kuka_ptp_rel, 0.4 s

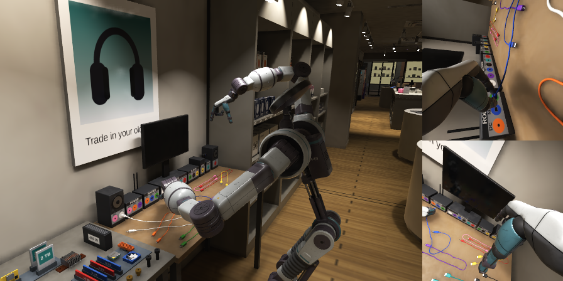R joints 8 142 40 123 -75 56 -113, 583 -141 509, 0 0 -100, 100 0 0, 85, tips 21 -14 152, 22 129 153, 8 55 93. L joints 59 60 -49 105 79 -26 -73, 771 247 75, 76 -3 -65, -6 99 -12, 1, tips 17 -42 153, 26 -71 155, 9 -56 79. Torso joints 485. Base. Camera -320 1540 835, 49 -84 -24, -86 -50 1

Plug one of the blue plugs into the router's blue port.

R: PTP_REL {A1 0.18, A2 -0.08, A3 0.01, A4 0.17, A5 0.01, A6 0.06, A7 0.07}
R: GRIP(85.7)
L: PTP_REL {A1 0.71, A2 -2.57, A3 0.59, A4 -5.17, A5 8.96, A6 -2.04, A7 -11.65}
L: GRIP(0.0)
L: SET_thumb({thumb_x -0.3, thumb_y 9.2, thumb_z 3.1})
L: SET_index({index_x -1.8, index_y -8.5, index_z 3.8})
L: SET_middle({middle_x 0.0, middle_y 0.1, middle_z -1.0})
